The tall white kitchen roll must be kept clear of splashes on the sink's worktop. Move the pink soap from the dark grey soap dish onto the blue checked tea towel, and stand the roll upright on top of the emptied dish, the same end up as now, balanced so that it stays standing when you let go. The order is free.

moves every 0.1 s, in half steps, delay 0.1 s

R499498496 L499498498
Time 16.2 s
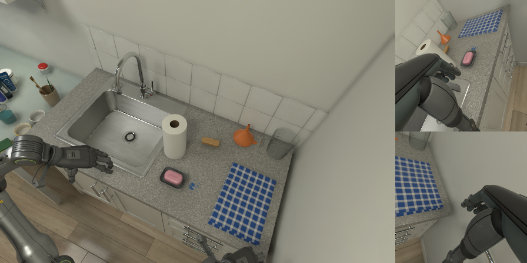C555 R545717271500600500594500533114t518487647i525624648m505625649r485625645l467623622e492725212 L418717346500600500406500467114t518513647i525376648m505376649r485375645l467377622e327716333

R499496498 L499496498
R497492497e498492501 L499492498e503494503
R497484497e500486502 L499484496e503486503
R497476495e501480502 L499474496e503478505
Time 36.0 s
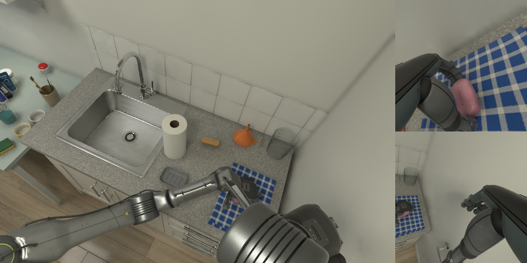C555 R545617271500600500594500533114t518487647i525624648m505625649r485625645l467623622e492625212 L572767341501599514400500509089t518498648i528391649m507391649r488449567l474451561e465732318

L499494498r500501505l501501506
L499474498t500503500i500496500m500496500r500500503
L497450497t500506500i500493500m500493500r500500502l500500504
L497432497r500500502
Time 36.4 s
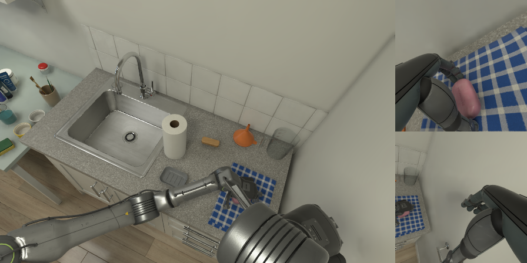C555 R545617272500600500594500533114t518487647i525624648m505625649r485625645l467623622e492625212 L572766341501599514400500509096t518501648i529387649m507387649r488452574l474453568e465731318

L497428495m500497500r500500502
L499448498r500500502l501500502
L499470498r500500503l501500501
hold
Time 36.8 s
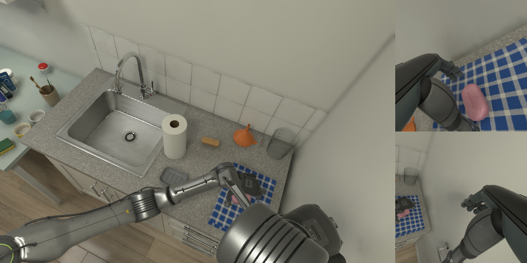C555 R545617272500600500594500533114t518487647i525624648m505625649r485625645l467623622e492625212 L572757341501599514400500509108t517507648i529381649m507381649r488452576l474453570e467727320

hold
hold
hold
Lt500501500i500498499
Lt501510498i499488495m500493498r500500507l500500502
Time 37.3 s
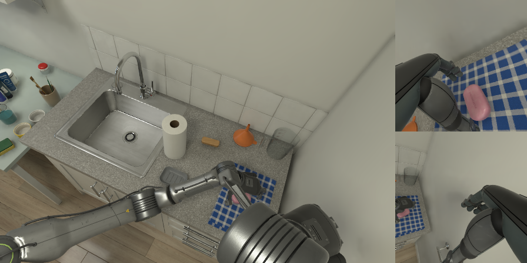C555 R545617272500600500594500533114t518487647i525624648m505625649r485625645l467623622e492625212 L572755341501599514400500509108t517507648i529381649m507381649r488452578l475453571e467727320

Lt499521492i498481490m499484493r498488534l500500520
Lt501529484i497473483m498475485r495448554l496476548
Lt501526482i497476482m498475483r495411542l491425545
Lt501517485i498485487r499411513l487400508
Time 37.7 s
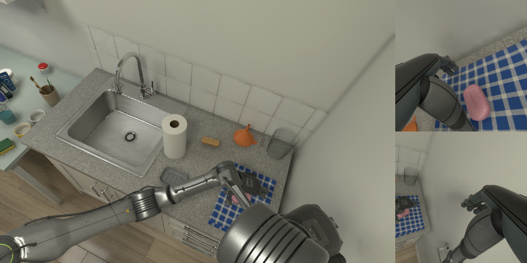C555 R545617272500600500594500533114t518487647i525624648m505625649r485625645l467623622e492625212 L572755341501599514400500509114t518532637i526358636m506362639r485426626l473446607e467727320

Lt506508492i499492492m499489491l489422482
Lt502503497m499493495r502479491l497464475
Lt501501498m500496496r501488493
Lt498500499r500492495l502497495
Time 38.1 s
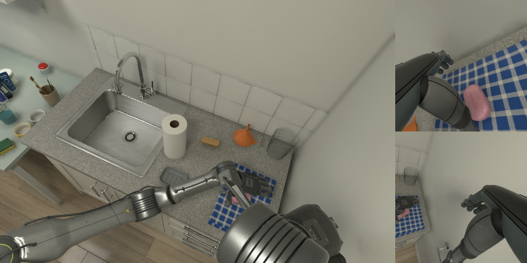C555 R545617271500600500594500533114t518487647i525624648m505625649r485625645l467623622e492625212 L572755341501599514400500509114t522544626i525346625m505346627r485352626l462353601e467727320

hold
L497496497t497498499i500500501m500500501r500500501l500499500
L486486505t498495503i500504504m500504504r500504505l501502504
L472470516500498500500t498493507i500507507m500507507r500508508l502506508
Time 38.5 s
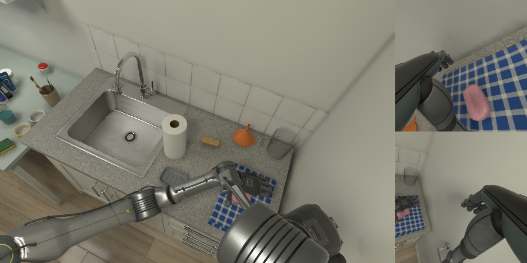C555 R545617272500600500594500533114t518487647i525624648m505625649r485625645l467623622e492625212 L572755341501599514400500509114t519543626i525346625m505346626r485345622l463351598e467727320

L453450534498496500500t500490509i500510509m500510509r500510509l503509510
L435434548496496499500t500489509i500511510m500511510r500511509l503509510
L422422562496496501500t500488508i500511509m500511509l502509509
L414412566496496501500t500497504i500500499m500499499l501503504
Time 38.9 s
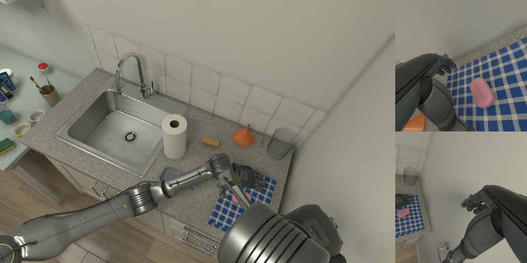C555 R545617271500600500594500533114t518487647i525624648m505625649r485625645l467623622e492625212 L566749346501599513400500507114t518533634i525356635m505355636r485356632l466359608e463728325

L410408569496494501500t500505498i500499499m500499499r500501500
L408408568494494501500t500506496i500503502m500503502r500503502l500502501
L408408568493494503500t500501498i500504503m500505504
L410408569493494503500t500496501i500505504m500505504
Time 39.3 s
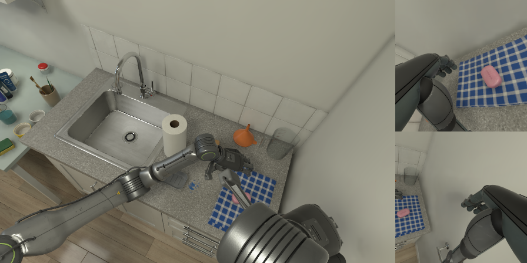C555 R545617272500600500594500533114t518487647i525624648m505625649r485625645l467623622e492625212 L551735357502599511400501504114t518533636i525359637m505358638r485360635l467364613e455725338

L410408569t500494503l499498499
L410408569496494501500t500495503
L407410570496494501500i500502501m500501501
L405414572494494501500t500501500i501500500m500500499
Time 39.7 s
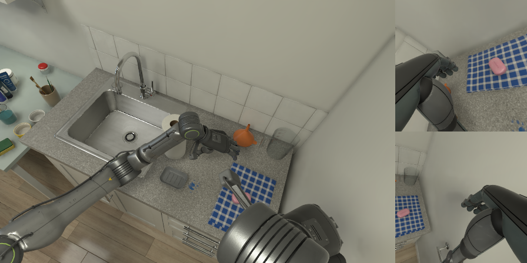C555 R545617272500600500594500533114t518487647i525624648m505625649r485625645l467623622e492625212 L535719370501600508400501501114t518526639i525363641m505363642r485362637l467366615e445717351

L401424577493494503500t500499501m500500499
L399436581494494501500
L395450586494494501500
L393462588496494501500t500499500m500500501
